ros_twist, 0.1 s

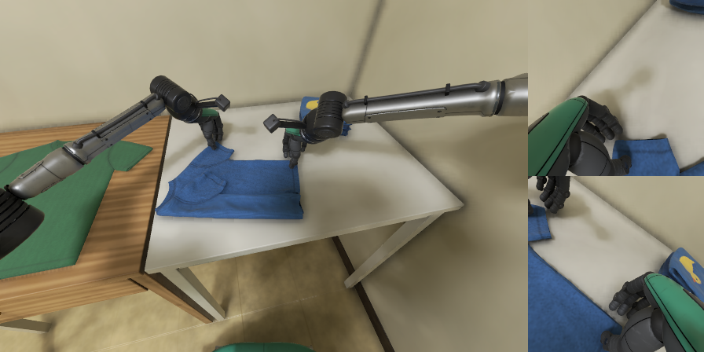R 604 -74 21, -2 7 -100, 99 15 -1, 30, tips 15 25 124, 21 69 125, 4 70 125, -13 70 122, -28 72 110. L 685 149 21, -2 -6 -100, -99 15 1, 30, tips 15 -24 124, 21 -69 125, 4 -70 125, -13 -70 122, -28 -72 109. Base. Head 0 34. Camera 186 0 406, 68 0 -74, 0 -100 0

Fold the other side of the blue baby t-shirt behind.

right_twist: {linear: {x: 0.001, y: 0.000, z: -0.009}, angular: {x: 0.00, y: 0.00, z: 0.00}}
right_gripper: {position: 0.030}
right_thumb: {thumb_x: 0.000, thumb_y: 0.000, thumb_z: 0.000}
right_index: {index_x: 0.000, index_y: 0.000, index_z: 0.000}
right_middle: {middle_x: 0.000, middle_y: 0.000, middle_z: 0.000}
right_ring: {ring_x: 0.000, ring_y: 0.000, ring_z: 0.000}
right_little: {little_x: 0.000, little_y: 0.000, little_z: 0.000}
left_twist: {linear: {x: -0.004, y: 0.000, z: -0.013}, angular: {x: 0.00, y: 0.00, z: 0.00}}
left_gripper: {position: 0.030}
left_thumb: {thumb_x: 0.000, thumb_y: 0.000, thumb_z: 0.000}
left_index: {index_x: 0.000, index_y: 0.000, index_z: 0.000}
left_middle: {middle_x: 0.000, middle_y: 0.000, middle_z: 0.000}
left_ring: {ring_x: 0.000, ring_y: 0.000, ring_z: 0.000}
left_little: {little_x: 0.000, little_y: 0.000, little_z: 0.000}
cmd_vel: {linear: {x: 0.000, y: 0.000}, angular: {z: 0.00}}
head: {pan: 0.00, tilt: 0.00}
